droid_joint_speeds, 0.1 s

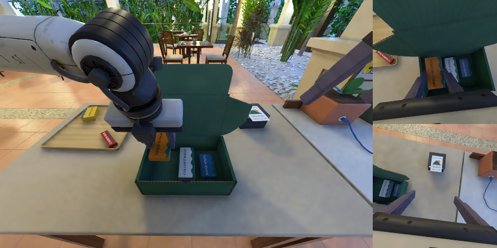R joints 119 58 -73 105 -76 109 41, 438 -279 274, 35 6 -93, 18 -98 0, 128. L joints 119 35 -91 128 -81 91 99, 377 116 129, 34 5 -94, 13 -99 0, 53. Torso joints 200. Base. Head 8 40. Camera 154 12 399, 76 11 -64, 14 -99 0

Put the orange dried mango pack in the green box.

[0.00, 0.01, 0.00, 0.01, 0.00, 0.00, 0.00, 0.00, -0.29, 0.01, -0.25, 0.23, -0.46, -0.19, 0.21, 0.64, 0.001, 0.000, 0.000, 0.00, 0.00, 0.00]
